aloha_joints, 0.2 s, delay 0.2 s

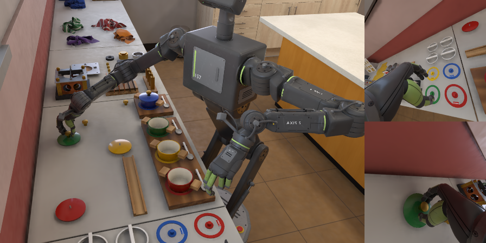R joints 35 45 -40 82 18 -90 90, 512 -443 41, -2 0 -100, 33 -94 -1, 31, tips 14 24 124, 24 70 126, 7 71 125, -10 43 56, -22 42 52. L joints 70 91 -72 135 60 -62 51, 387 336 229, 0 0 -100, -100 0 0, 52, tips 15 -13 124, 24 -81 126, 6 -80 125, -10 -40 66, -22 -39 60. Torso joints 459. Base. Camera 969 759 936, -58 -59 -56, -73 68 4
[1.214, 1.587, -1.264, 2.348, 1.050, -1.090, 0.892, 0.55, 0.015, -0.013, 0.124, 0.024, -0.081, 0.126, 0.006, -0.080, 0.125, -0.010, -0.040, 0.066, -0.022, -0.039, 0.060, 0.606, 0.789, -0.690, 1.424, 0.315, -1.578, 1.576, 0.33, 0.014, 0.024, 0.124, 0.024, 0.070, 0.126, 0.007, 0.071, 0.125, -0.010, 0.043, 0.056, -0.022, 0.042, 0.052, 0.459, 0.000, 0.000, 0.000]

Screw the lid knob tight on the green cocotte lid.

[1.212, 1.584, -1.266, 2.344, 1.047, -1.089, 0.893, 0.54, 0.015, -0.013, 0.124, 0.024, -0.081, 0.126, 0.006, -0.080, 0.125, -0.010, -0.040, 0.066, -0.021, -0.039, 0.060, 0.501, 1.048, -0.735, 1.549, 0.600, -0.997, 0.952, 0.36, 0.014, 0.022, 0.124, 0.023, 0.071, 0.126, 0.007, 0.072, 0.125, -0.010, 0.040, 0.065, -0.021, 0.040, 0.056, 0.460, 0.000, 0.000, 0.000]
